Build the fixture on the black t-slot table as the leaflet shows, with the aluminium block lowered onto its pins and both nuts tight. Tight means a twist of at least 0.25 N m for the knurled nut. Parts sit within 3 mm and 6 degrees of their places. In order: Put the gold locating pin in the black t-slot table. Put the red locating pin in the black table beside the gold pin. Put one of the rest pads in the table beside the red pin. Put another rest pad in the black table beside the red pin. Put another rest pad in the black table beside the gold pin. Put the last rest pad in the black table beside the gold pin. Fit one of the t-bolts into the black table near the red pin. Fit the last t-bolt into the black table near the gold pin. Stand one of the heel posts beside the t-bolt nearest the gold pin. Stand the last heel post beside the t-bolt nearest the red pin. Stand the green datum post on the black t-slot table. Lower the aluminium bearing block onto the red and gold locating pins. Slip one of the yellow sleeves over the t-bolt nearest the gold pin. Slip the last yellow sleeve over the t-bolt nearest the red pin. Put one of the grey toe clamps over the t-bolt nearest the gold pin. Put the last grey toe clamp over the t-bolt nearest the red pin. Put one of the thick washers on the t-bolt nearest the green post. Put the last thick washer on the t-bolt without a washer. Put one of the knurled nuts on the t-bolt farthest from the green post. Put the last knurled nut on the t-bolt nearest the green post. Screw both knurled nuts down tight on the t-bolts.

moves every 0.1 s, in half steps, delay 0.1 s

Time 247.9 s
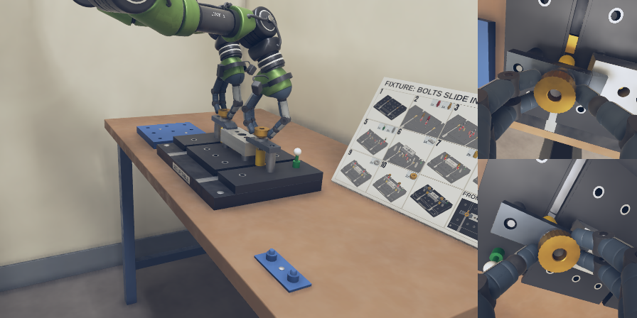C519 R516566500487599510418483554028t500476645i512521646m488523647e448490444 L493566544492599514548516414029t500524645i512477646m488478646e408489526

R496496496500640500500 L494498498498638500500
R494496498500640500500 L494498500500638502500
R494496498500638502500 L494498500500638502500
R494496498498638502500 L494498500500638502500
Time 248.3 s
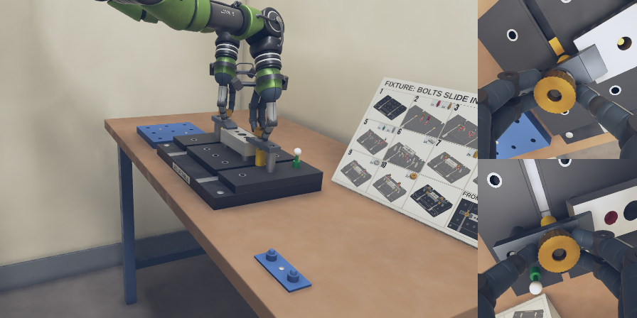C519 R516566500497599517480483596028t500476645i512521646m488523647e453486449 L493566544505599516474516405029t500523645i512477646m488478646e414486528

R496496498498638502500 L494498502500638502500
R496496500498638502500 L496498502500638502500
R496498500500638502500 L496498502500638502500
R494496500500638502500 L496498502500638502500
